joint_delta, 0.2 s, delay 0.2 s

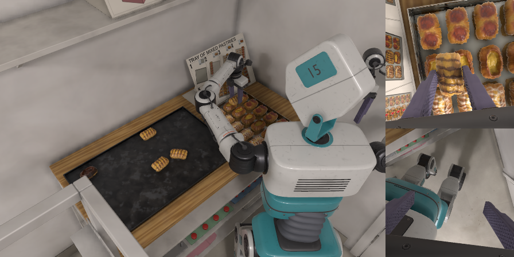R joints 149 52 -103 120 -31 97 -118, 240 -171 314, -14 13 -98, 15 -98 -15, 128. L joints 91 26 -84 59 -90 86 -17, 628 182 97, 11 -13 -99, -76 -65 0, 46. Torso joints 313. Base. Camera -651 423 1183, 70 -1 -72, -1 -100 0

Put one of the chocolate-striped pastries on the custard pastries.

L497497499498496493503499 B500500500
